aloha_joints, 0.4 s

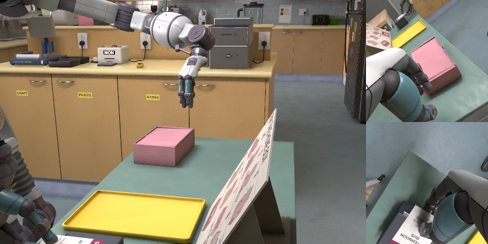R joints 29 97 -59 107 71 -31 -150, 470 -674 860, 82 -8 -57, -57 6 -82, 13, tips 22 41 153, 30 75 154, 6 74 154. L joints 77 55 -78 93 110 -66 -72, 628 230 926, 0 0 -100, 17 98 0, 32, tips 21 -32 153, 30 -84 155, 6 -84 155. Torso joints 540. Base. Camera 820 -1329 1269, -13 96 -26, 99 13 -2
[1.350, 0.953, -1.367, 1.623, 1.922, -1.157, -1.261, 0.27, 0.021, -0.032, 0.153, 0.030, -0.084, 0.155, 0.006, -0.084, 0.155, 0.510, 1.694, -1.025, 1.867, 1.245, -0.537, -2.614, 0.11, 0.022, 0.041, 0.153, 0.030, 0.075, 0.154, 0.006, 0.074, 0.154, 0.540, 0.000, 0.000, 0.000]

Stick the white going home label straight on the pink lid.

[1.350, 0.953, -1.367, 1.623, 1.922, -1.157, -1.261, 0.27, 0.022, -0.031, 0.153, 0.030, -0.084, 0.155, 0.006, -0.085, 0.155, 0.510, 1.694, -1.026, 1.867, 1.244, -0.536, -2.613, 0.03, 0.022, 0.045, 0.153, 0.030, 0.068, 0.155, 0.006, 0.066, 0.154, 0.540, 0.000, 0.000, 0.000]
